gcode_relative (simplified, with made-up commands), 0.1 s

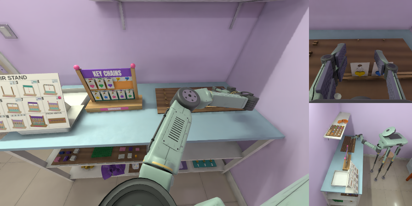R 651 -680 128, 89 -32 -34, -34 -94 0, 53. Base. Head -21 42. Camera 234 -30 550, 70 -27 -66, -35 -94 0

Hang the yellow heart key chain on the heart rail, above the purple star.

G91 G1 X2.4 Y-0.4 Z-12.6
